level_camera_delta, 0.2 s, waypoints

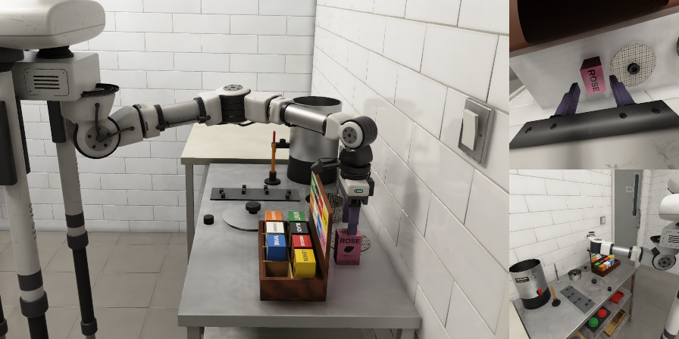R 235 507 1052, 0 100 0, -1 0 100, 55. Base. Camera 607, 1 34 94, 100 -2 0

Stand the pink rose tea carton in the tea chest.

R500518500500499500497 B500499500
